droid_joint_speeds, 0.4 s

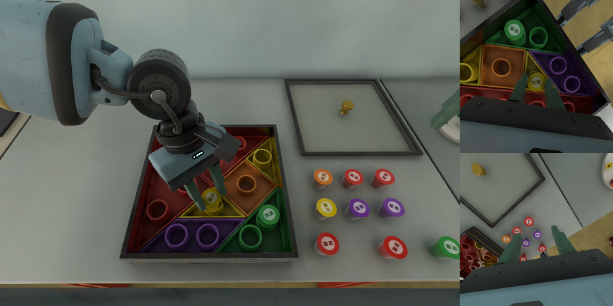R joints 140 70 -88 117 -75 104 -105, 427 -348 179, 0 0 -100, -43 -90 0, 60. L joints 140 26 -111 115 -61 60 116, 374 35 57, -29 -23 -93, -64 77 0, 34. Torso joints 330. Base. Head 0 55. Camera 211 0 419, 58 0 -82, 0 -100 0

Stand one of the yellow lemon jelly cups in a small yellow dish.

[0.00, 0.00, 0.00, 0.00, 0.00, 0.00, 0.00, 0.46, -0.02, -0.01, -0.02, 0.00, -0.03, -0.02, 0.00, 0.70, 0.000, 0.000, 0.000, 0.000, 0.00, 0.00]
